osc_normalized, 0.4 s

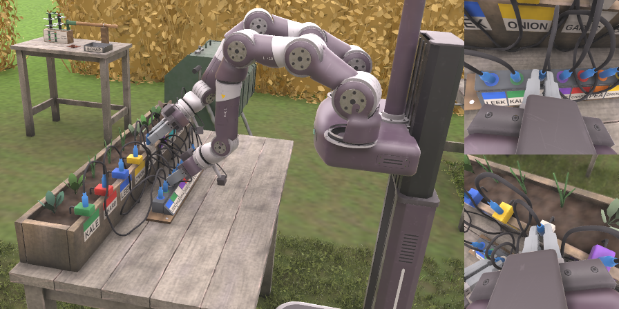R 658 -8 156, 64 47 -61, 59 -81 0, 12. L 556 87 69, 72 -15 -67, -20 -98 0, 11. Base. Camera 151 1338 716, 16 -91 -39, -98 -20 5

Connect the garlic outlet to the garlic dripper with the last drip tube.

[-0.001, 0.001, 0.002, 0.000, 0.000, 0.000, 0.85, 0.008, -0.001, 0.031, 0.007, -0.011, 0.002, 0.86, 0.000, 0.000, 0.000]
